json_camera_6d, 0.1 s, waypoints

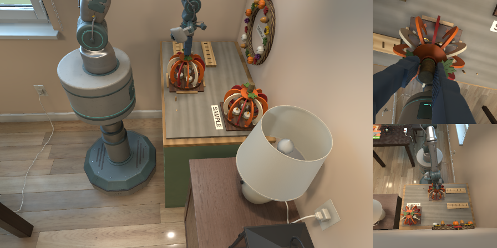R 6 -365 1229, -6 63 77, 3 78 -63, 29. Base. Camera 1755, 6 -63 -77
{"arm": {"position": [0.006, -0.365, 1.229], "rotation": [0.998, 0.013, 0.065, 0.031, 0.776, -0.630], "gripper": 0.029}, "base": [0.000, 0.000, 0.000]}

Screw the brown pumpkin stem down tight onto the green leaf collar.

{"arm": {"position": [0.006, -0.366, 1.229], "rotation": [0.998, 0.015, 0.061, 0.027, 0.776, -0.630], "gripper": 0.000}, "base": [0.001, 0.000, 0.000]}
